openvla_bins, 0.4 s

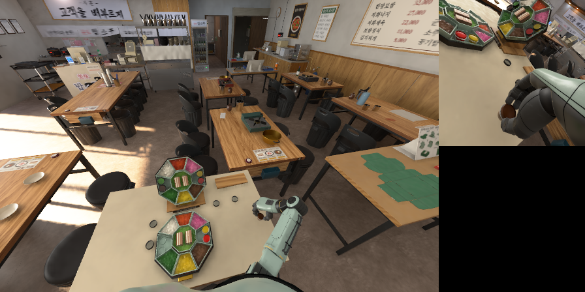R 244 407 858, 1 76 65, -78 -40 48, 30, tips 19 31 149, 31 80 150, 8 80 150, -14 51 68. Base. Head 38 40. Camera 1764, 0 -77 -64

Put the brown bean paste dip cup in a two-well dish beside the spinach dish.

66 129 107 127 101 106 35 128 128 128 128 128 128 128 128 128 128 128 128 128 128 128 128 128
